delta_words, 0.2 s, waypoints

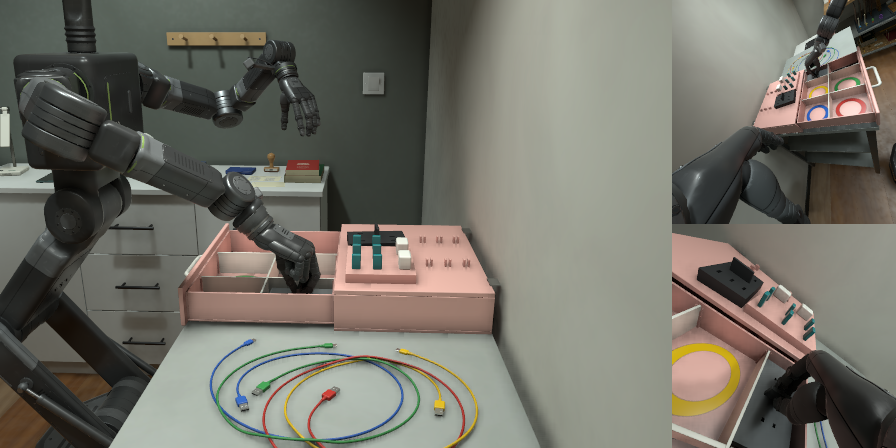R -71 463 1030, 9 100 0, 99 -9 -12, 1, tips 15 39 125, 24 54 126, 5 55 125, -10 43 56, -22 42 51. L -114 239 1583, 0 100 0, -53 0 85, 96, tips 15 12 123, 21 -106 124, 4 -106 125, -13 -107 122, -28 -104 102. Base. Camera 1324, 0 31 95, 100 0 0

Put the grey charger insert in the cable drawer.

R down 9 tipaway 0 close 1t504520492i497488495m500490495r500499500l501498501 L right 0 tipaway 0 B500500500
